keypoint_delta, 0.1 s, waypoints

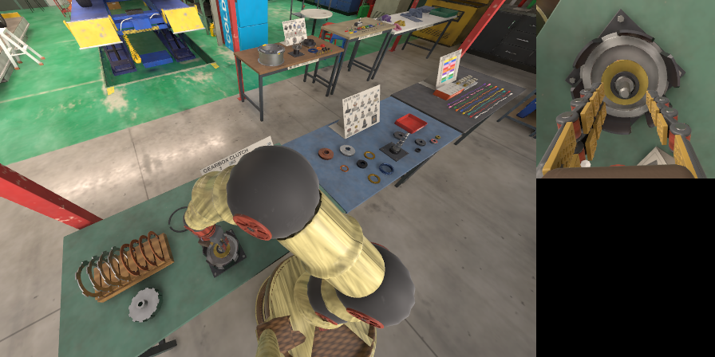R -215 795 228, 0 100 1, -97 0 24, 51. Base. Camera 930, 0 81 59, 100 0 0

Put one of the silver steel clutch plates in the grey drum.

R501500500501499498501500499 B496511500
